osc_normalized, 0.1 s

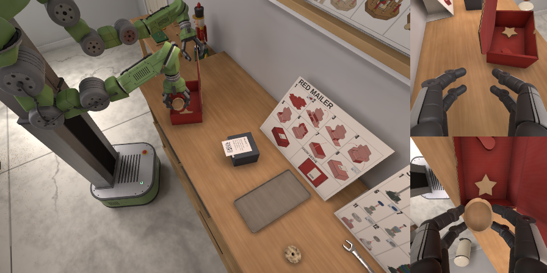R 504 -63 145, 0 -1 -100, 100 2 0, 46, tips 18 -31 146, 18 31 146, -18 30 146, -18 -29 146. L 598 281 142, 24 -65 -72, -97 -22 -12, 46, tips 19 31 147, 18 -31 146, -18 -31 147, -18 31 146. Base. Camera 601 -757 870, 1 57 -82, 100 -8 -4

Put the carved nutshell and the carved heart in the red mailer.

[0.000, 0.121, -0.009, 0.000, 0.000, 0.000, 0.51, 0.000, 0.000, 0.000, 0.000, 0.000, 0.000, 0.000, 0.000, 0.000, 0.000, 0.000, 0.000, 0.115, -0.011, 0.016, -0.182, -0.008, 0.030, 0.27, 0.000, 0.000, 0.000, 0.000, 0.000, 0.000, 0.000, 0.000, 0.000, 0.000, 0.000, 0.000, 0.000, 0.000, 0.000]
